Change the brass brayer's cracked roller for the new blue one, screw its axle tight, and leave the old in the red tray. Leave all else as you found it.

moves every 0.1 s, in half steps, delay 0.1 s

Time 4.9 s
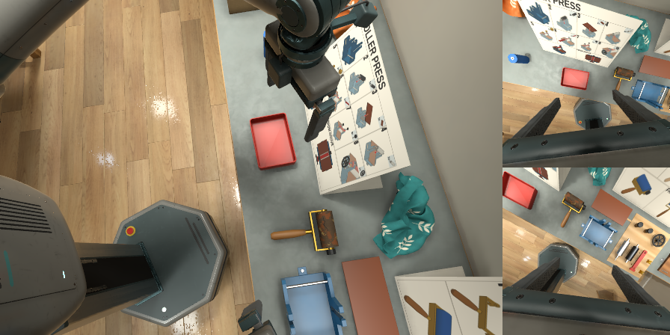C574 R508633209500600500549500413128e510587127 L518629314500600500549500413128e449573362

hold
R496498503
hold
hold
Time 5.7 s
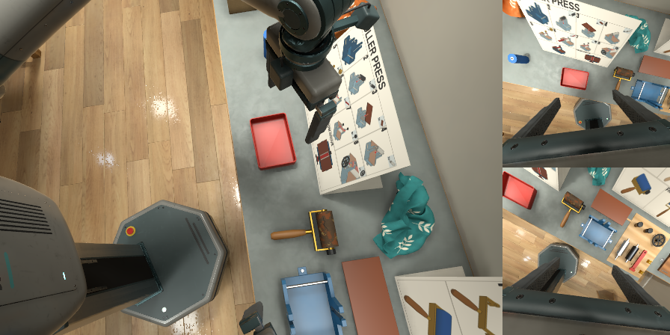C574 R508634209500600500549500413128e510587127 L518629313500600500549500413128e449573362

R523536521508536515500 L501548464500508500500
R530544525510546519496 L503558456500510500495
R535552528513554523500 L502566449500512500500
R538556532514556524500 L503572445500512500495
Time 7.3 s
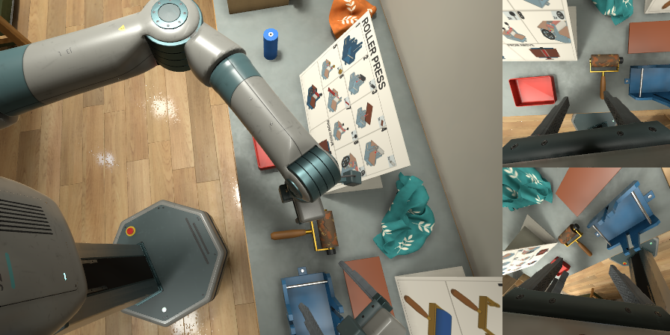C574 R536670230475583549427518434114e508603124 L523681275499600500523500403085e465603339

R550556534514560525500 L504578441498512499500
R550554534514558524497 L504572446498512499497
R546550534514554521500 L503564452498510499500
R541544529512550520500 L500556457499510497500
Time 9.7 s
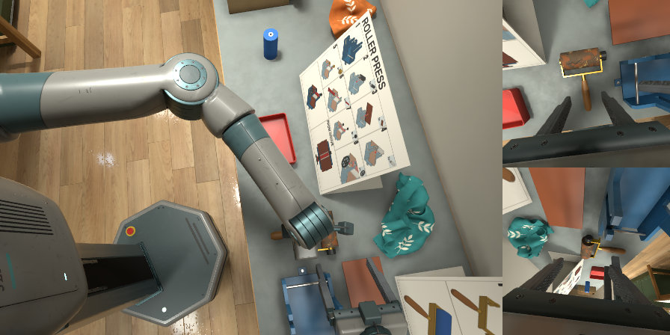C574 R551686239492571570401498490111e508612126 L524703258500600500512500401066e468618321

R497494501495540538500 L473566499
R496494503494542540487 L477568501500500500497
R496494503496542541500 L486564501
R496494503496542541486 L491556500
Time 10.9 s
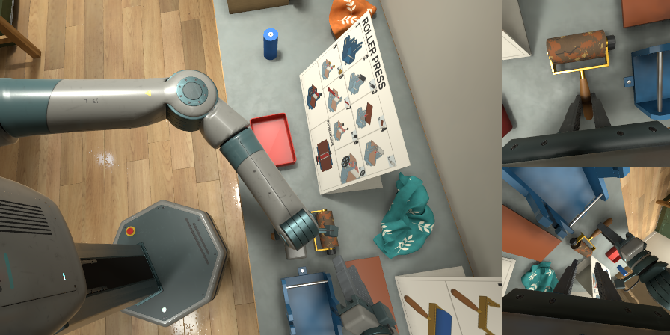C574 R551685240492571570430446547042e509608127 L521720258500600500512500401023e466628319

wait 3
R498498504496524525500 L497494501492500498500
R497498505494550549500 L496488503481500497500
R497500510493568569500 L498480504468500496500
R495500513492574573500 L497476505457500495500e469516583
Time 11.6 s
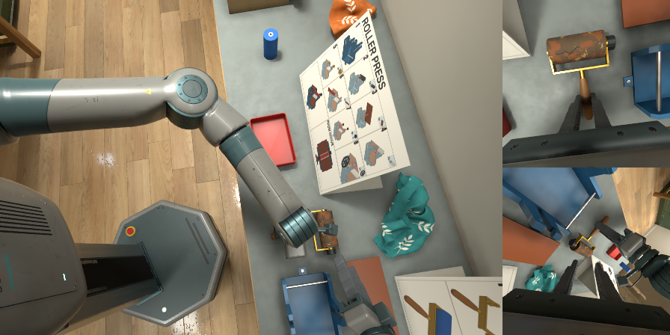C574 R551685240492571570449436558042e510608128 L521719258501600494512494401023e464629325

R494502515491574575500 L496472507451500494500e456526594
R494502515490576574500 L494470511445498493500
R495502518490576574500 L495468513442498494500
R494502520490576574500e519482524 L496468516442498494500
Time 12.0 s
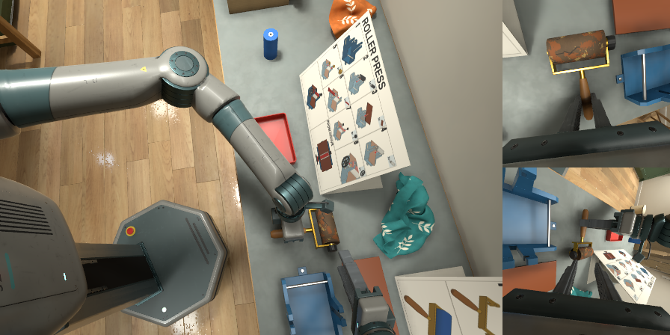C574 R551686243492571570509430571042e512606130 L520715259504594467511466406023e456634342

R492502532490570574500 L493464521445492493500
R490504544490562574500 L484462525450486491500
R486504563487554575500 L475464530457476491500
R480504575485548574500 L469470533466470491500
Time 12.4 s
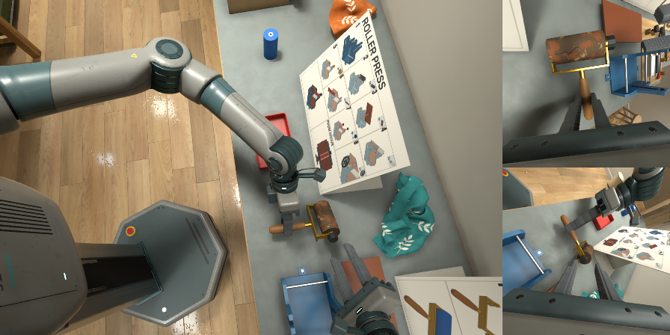C574 R550686248488571570563451560042e517604137 L519710263509579440513439422023e442644355

R474502586480542571500 L461478534479466493500
R469502592476538569500 L460484533489462494500
R465502595472534569500 L461492531496460498500e438502555
R460502595470534568500 L461496531498460499500
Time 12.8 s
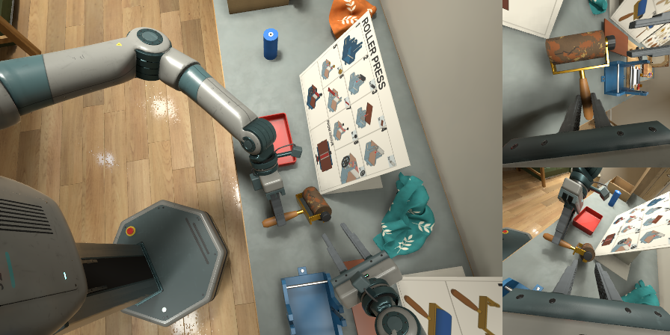C574 R546687263475571566589490545042e525603154 L513707269526571435526430434023e428648367

R460502587467538566500 L465500531499464497500
R459502580463540564500 L468504530499468497500
R462500566460546562500 L472508526499474497500
R468500551460548558500 L480510521499478497500
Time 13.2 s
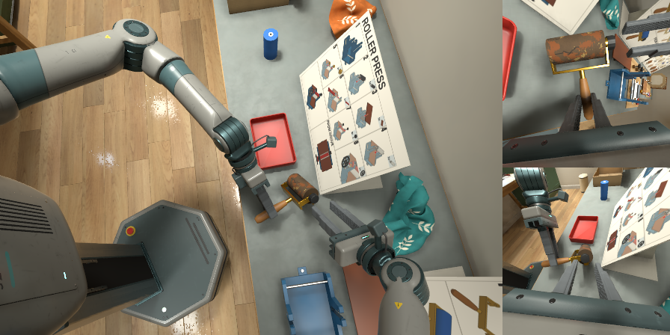C574 R540688276462571560592528525042e529602168 L508708273538571441539429441023e421650371

R478500532469536540500 L488508514501486498500
L494504506
hold
hold
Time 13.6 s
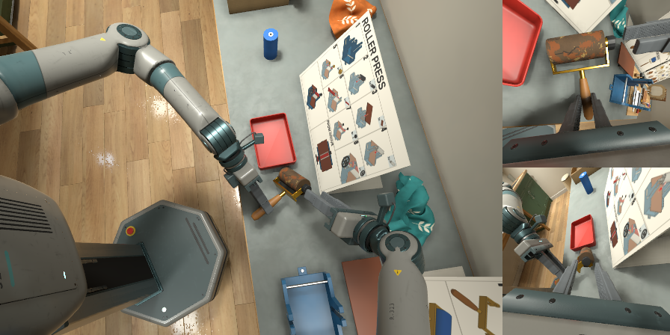C574 R536689283456571555584555497042e531599179 L506710276544571444544429445023e415654372

hold
hold
R488510509
R482524520502500501500
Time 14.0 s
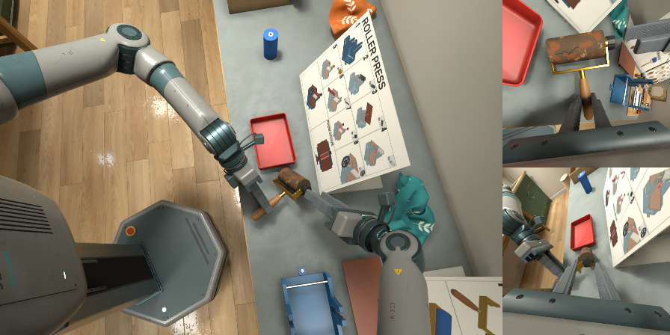C574 R536689283456571555584555497042e531599179 L506710276544571445544429445023e415654372

R478532524
R480530525
R482524520
R482520517
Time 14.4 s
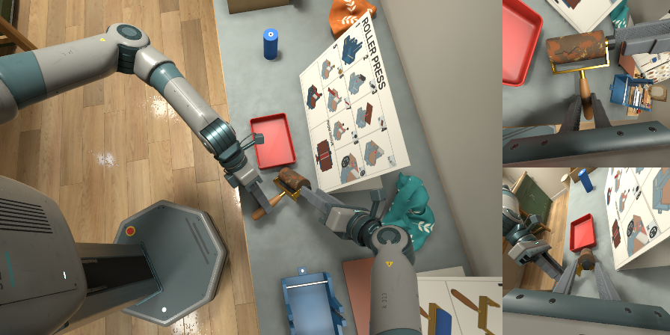C574 R533694287455570555583556498042e532603183 L506710276544571445544429445023e415654372

R487512511
hold
L497496501502498496500
hold
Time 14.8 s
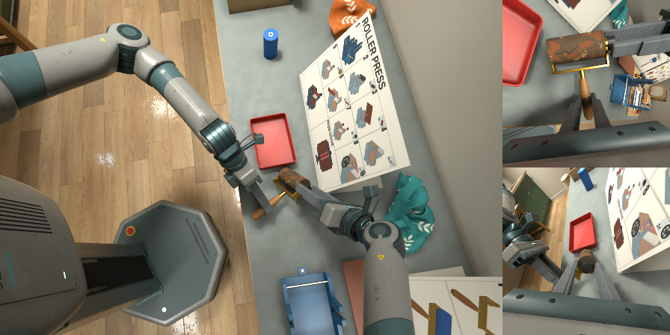C574 R532696288455570556583555498042e532604184 L506710276544571445544429445023e415654372

R498498499500500500460
R498498499500500500460
R498498499500500500475 L497496501
hold
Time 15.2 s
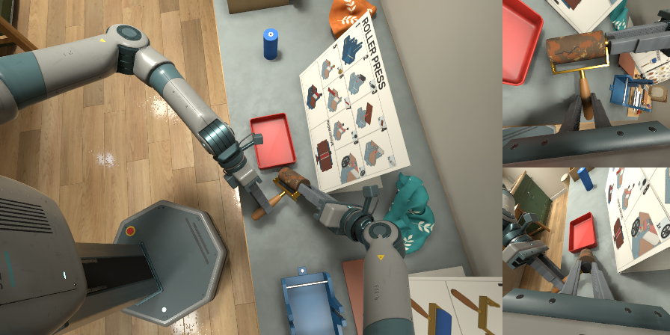C574 R532696288455570556583556498024e532605184 L506710276544571445544429445023e415654372

hold
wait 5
R498496499519470474500
R498496499538438450500
R499498497555414432500
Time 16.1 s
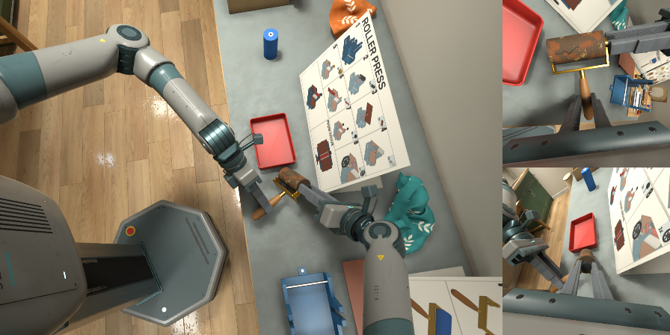C574 R532696288455570555588545514024e531606183 L506710276545571445544429445023e415654372

R499498497560406426500
R498498499561404424500
R498496499561404424500
R498496499561404424500e491538491
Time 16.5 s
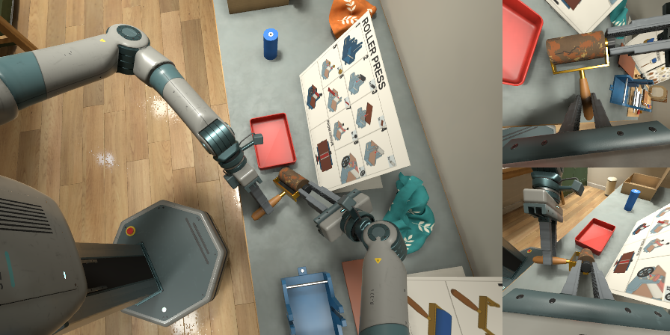C574 R532696288455570555573493568024e530613180 L506710276545571445544429445023e415654372

R498496499561404424500
R498496499561404424500
R498498499561404424500
R498496499561404424500
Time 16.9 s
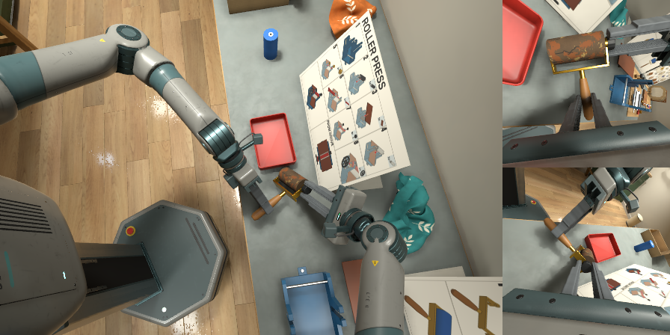C574 R532696288455570556522448583024e529618178 L506710276545571445544429445023e415654372

R498496499561404424500
R498496499560404423500
R498496499560404423500e494528503
R498498499560404423500
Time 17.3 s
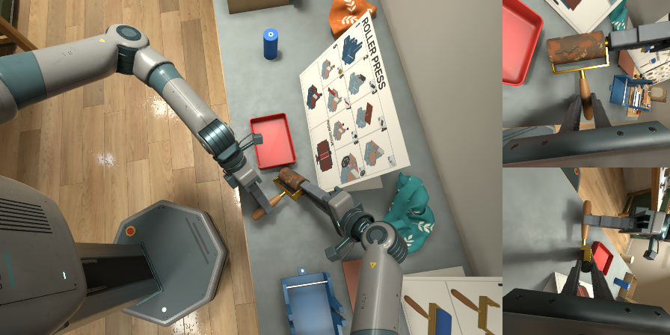C574 R532696288455570556445429545024e527625176 L506710276545570445544429445023e415654372

R498498499561404424500
R498496499561404424500
R498496499561404424500
R497496501560404423500
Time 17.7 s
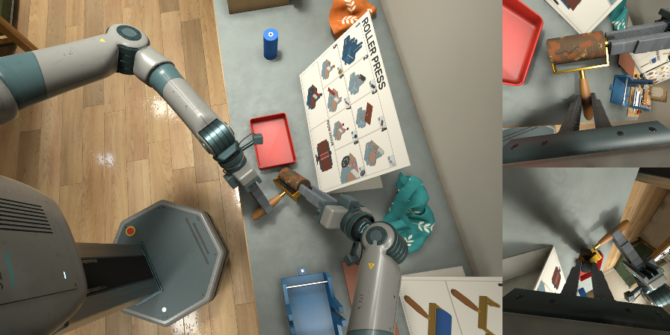C574 R532696288455570556411458481024e525630176 L506710276545571445544429445023e415654372

R497496501561404424500
R497496501561404424500e493520508
R498496499561404424500
R498496499561404424500
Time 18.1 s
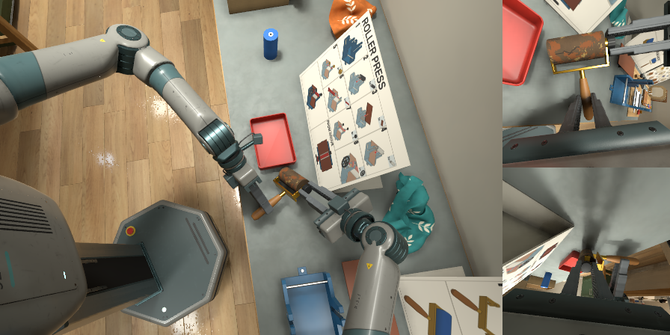C574 R532696288455570556431513429024e524633176 L506710276545571445544429445023e415654372

R496498498561404424500
R497496501561404424500
R497496501557408428500
R497496501539434448500
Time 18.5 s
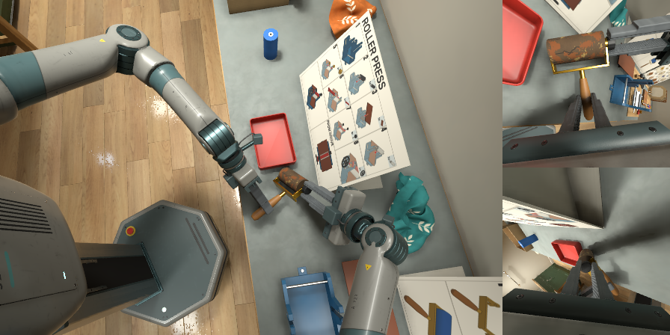C574 R532696288455570556484555418024e523637176 L506710276545571445544429445023e415654372

hold
R498498499507488490500 L496498500500502500500
R498496499
hold
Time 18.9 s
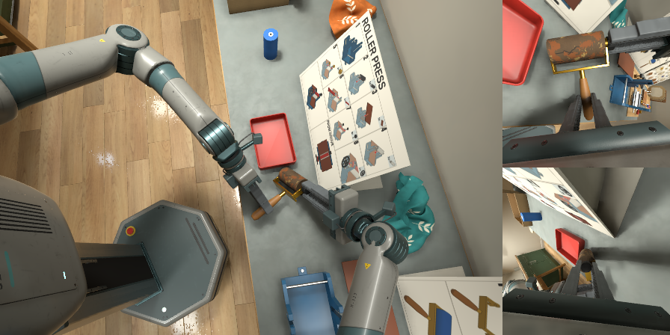C574 R532696288455570555512566426024e522639176 L506710276545570445544429445023e415654372

hold
R498496499500500500513
hold
hold
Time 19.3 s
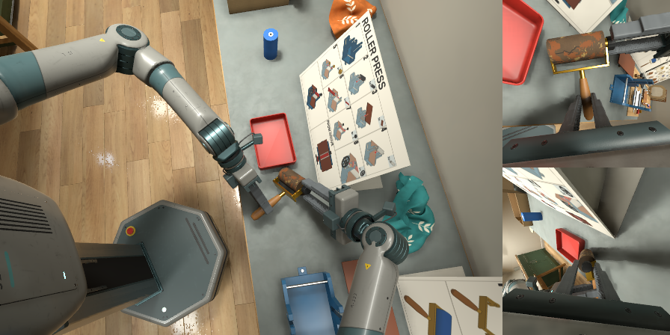C574 R532696288455570556512566426037e522638176 L505710276544571445544429445023e415654372

hold
R496498500489516512500
R496498500469546536500
R497496501453574559500
R497498501443590572500e511478506
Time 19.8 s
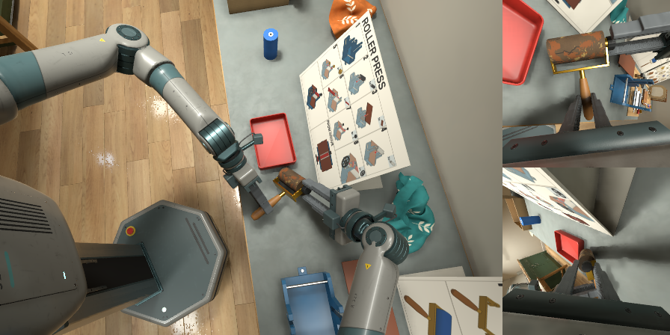C574 R532696288455570555500562422037e522638176 L505710276544571445544429445023e415654372

R498498499440594574500
R498498499439596576500
R496498498439596576500
R496498500439596576500
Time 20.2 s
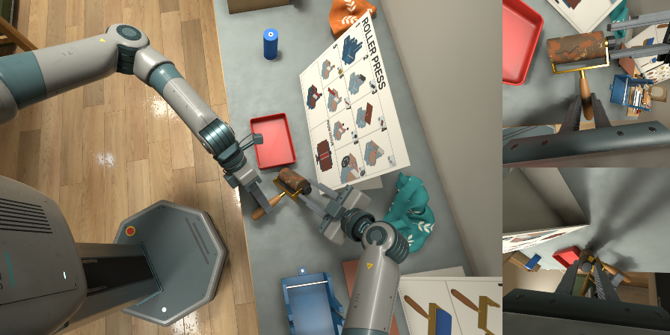C574 R532696288455570555438520424037e524634176 L505710276544571445544429445023e415654372

R496498500440596574500
R497496501440596574500
R498498499440596574500
R498498499439596576500e510472510
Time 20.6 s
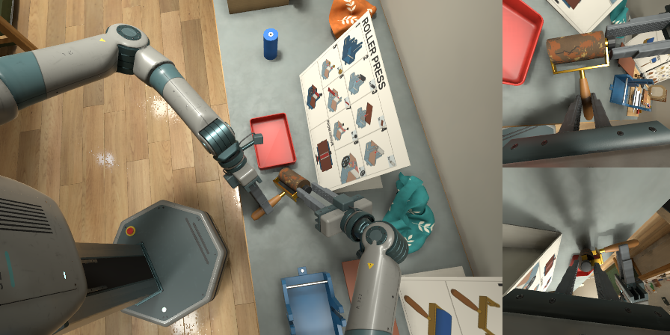C574 R532696288455570555411459480037e525629176 L505710276544571445544429445023e415654372

R498498499439596576500
R497496501439596576500
R497496501439596576500
R498496499439596576500
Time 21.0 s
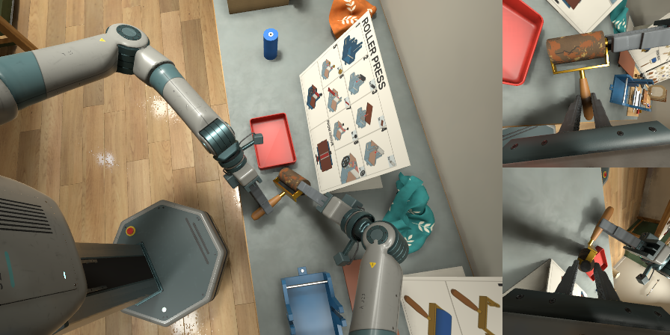C574 R532696288455570555444429544037e527624177 L506710276544571445544429445023e415654372

R498498499439596576500
R498498499440596574500
R496498500440596574500e510466515
R497496501439596576500
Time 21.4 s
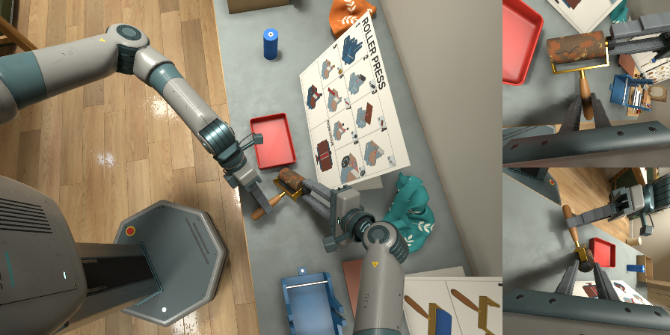C574 R532696288455570556512443581037e529619178 L506710276544571445544429445023e415654372

R497496501439596576500
R498498499439596576500
R497498501439596576500
R496498500439594576500
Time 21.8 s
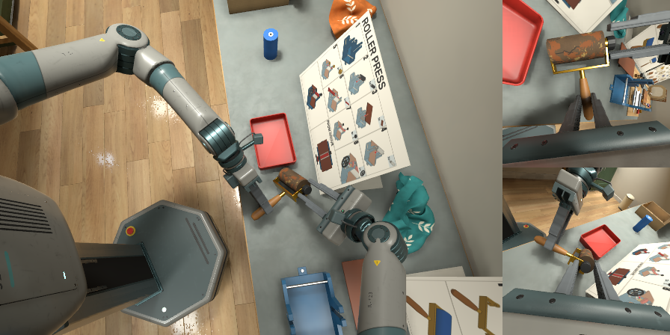C574 R532696288455570556572491569037e530613180 L506710276544571445544429445023e415654372

R497498501439594576500
R498496499439594576500
R498496499449578561500
R498496499468550538500
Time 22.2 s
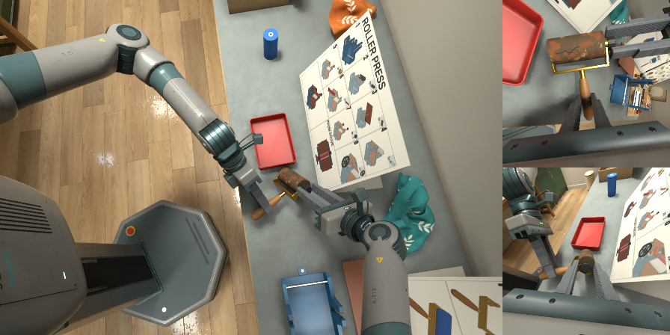C574 R532696288455570556589539523037e531608182 L506710276544571445544429445023e415654372

hold
R498498499495506504500
hold
hold
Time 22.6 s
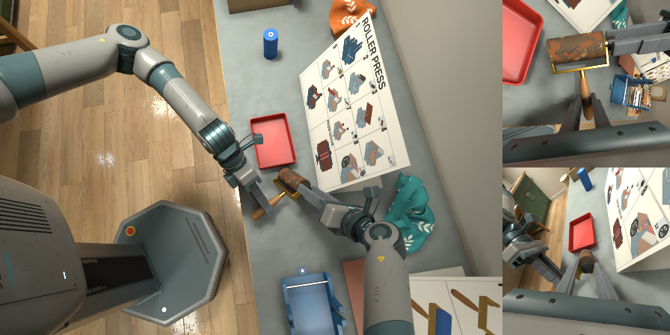C574 R532696288455570556583555497037e531605184 L505710276544571445544429445023e415654372

R496498500500500500463
hold
hold
hold
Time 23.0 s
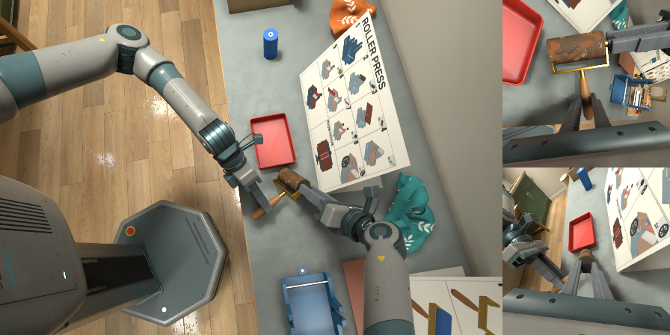C574 R532696288455570555583555497024e531605184 L505710276544571445544429445023e415654372

R497498501512482486500
R497498501529452463500
R497498501547426441500
R496498498557410428500e496536491
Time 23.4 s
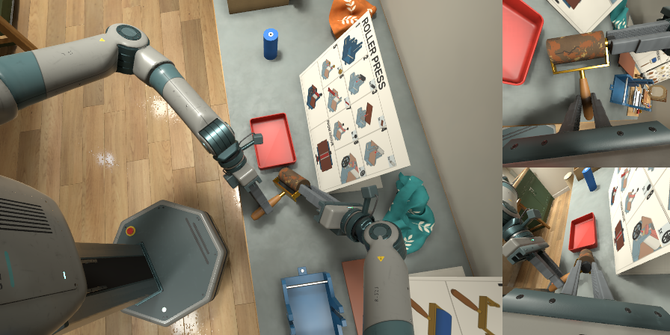C574 R532696288455570555588545515024e531608182 L505710276544571445545429445023e415654372

R496498498560406426500
R498498499561404424500
R498498499561404424500
R498498499561404424500
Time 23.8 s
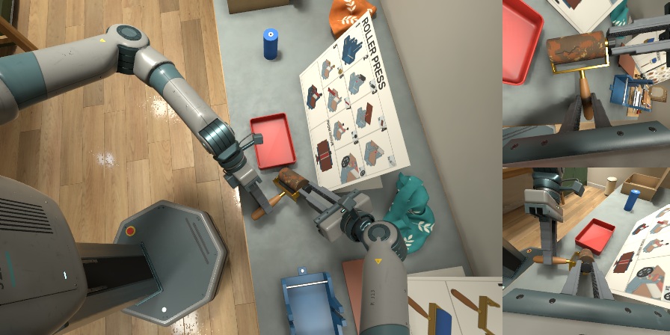C574 R532696288455570555577499563024e530612180 L506710276544571445545429445023e415654372

R498498499561404424500
R498496499561404424500 L497496501
R497496501561404424500
R497498501560404423500
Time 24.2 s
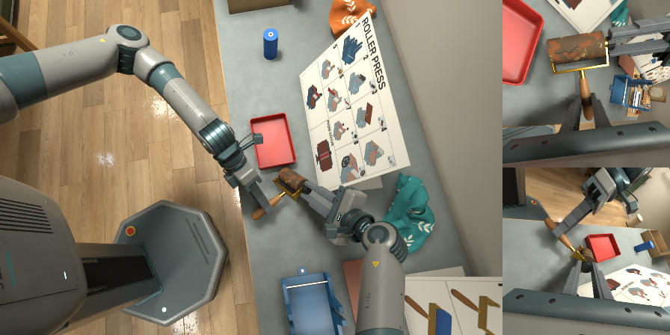C574 R532696288455570556513443581024e528620177 L506710276545570445545429445023e415654372

R497498501560404423500
R497496501561404424500
R498496499561404424500
R498496499561404424500e492524502
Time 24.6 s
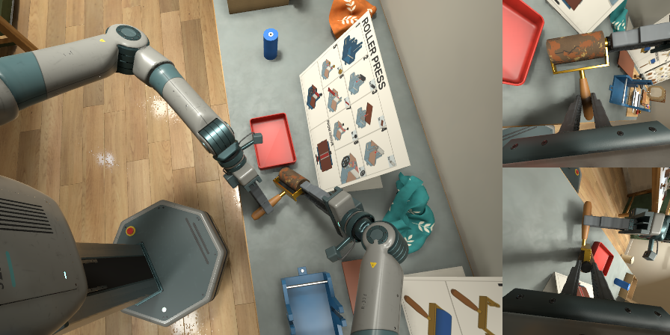C574 R532696288455570555453429552024e527625176 L506710276545570445544429446023e414655372

R497498501561404424500
R497498501561404424500
R497498501561404424500
R497496501561404424500
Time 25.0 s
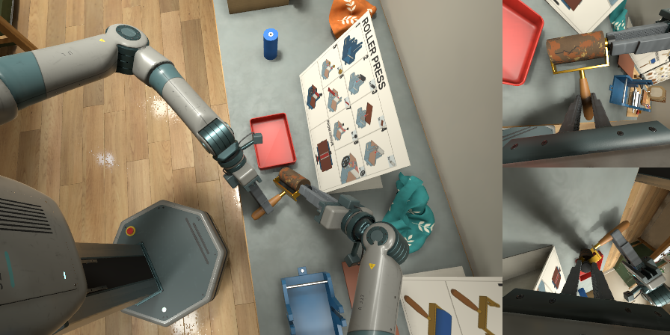C574 R532696288455570555411458481024e525630176 L506710276545570445544429445023e414654372

R497496501561404424500
R497496501561404424500
R496496500561404424500
R496496500561404424500
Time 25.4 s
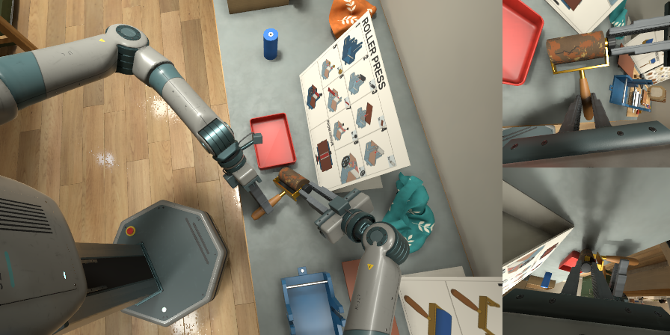C574 R532696288455570555431513428024e523635175 L506710276545570445544429445023e414654372

R496496500561404424500
R496498500560404426500e494518511
R496498500549420438500
R496498500530450462500
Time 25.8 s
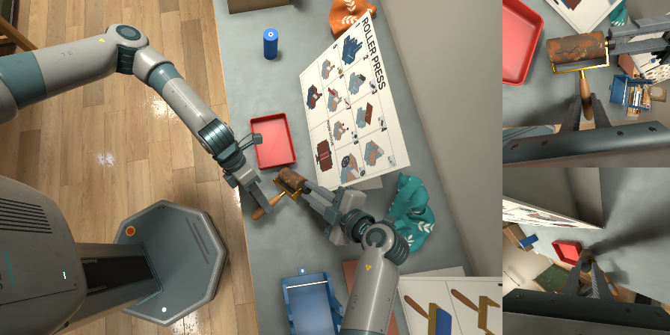C574 R532696288456570556484555418024e522637175 L505710276545570445544429445023e414654372

hold
hold
R496496500501498498500
hold
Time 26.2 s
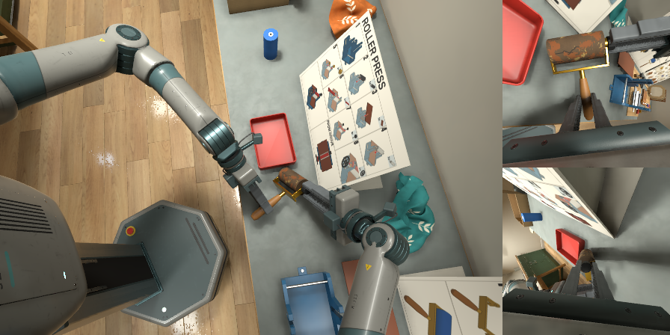C574 R532696288455570556512566426024e522638176 L505710276545570445544429445023e414654372

hold
R496498500499500502513
hold
hold
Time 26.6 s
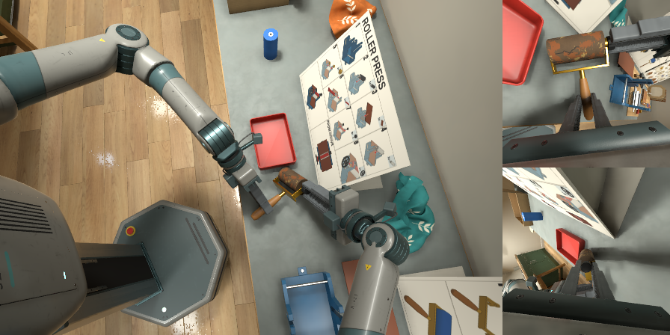C574 R532696288455570556512567426038e522638176 L505710276545570445544429445023e414654372

hold
R498498499496506503500
R498498499480532524500
R498498499461562547500
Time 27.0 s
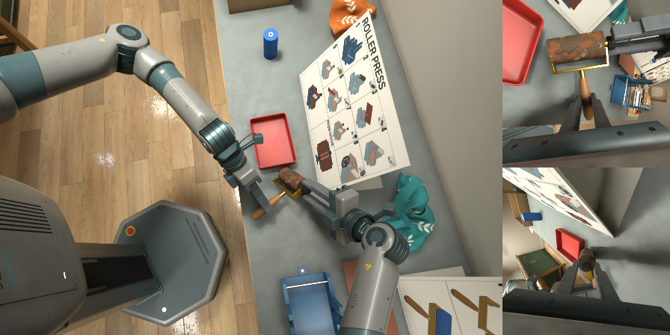C574 R532696288455570556510566425037e522638176 L506710276544571445544429445023e415654372

R498496499446584566500
R497498501440592574500
R497496501439596576500
R497498501439596576500
